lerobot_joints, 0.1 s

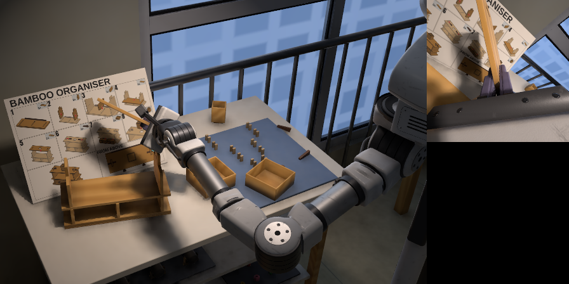R joints -80 75 85 105 102 30 -49, 864 140 236, 85 -39 -36, 0 -69 73, 8. Torso joints 622. Base. Camera -19 1070 1081, 47 -67 -58, -80 -60 3
{"j1.pos": -80.2, "j2.pos": 74.6, "j3.pos": 84.9, "j4.pos": 105.5, "j5.pos": 101.8, "j6.pos": 30.0, "j7.pos": -49.1, "grip.pos": 7, "t1.pos": 622.1, "forward.pos": 0.0, "left.pos": 0.0, "turn_left.pos": 0.0}

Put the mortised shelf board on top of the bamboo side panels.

{"j1.pos": -82.5, "j2.pos": 71.0, "j3.pos": 84.6, "j4.pos": 104.0, "j5.pos": 100.5, "j6.pos": 26.5, "j7.pos": -51.2, "grip.pos": 0, "t1.pos": 622.9, "forward.pos": 0.0, "left.pos": 0.2, "turn_left.pos": 0.0}
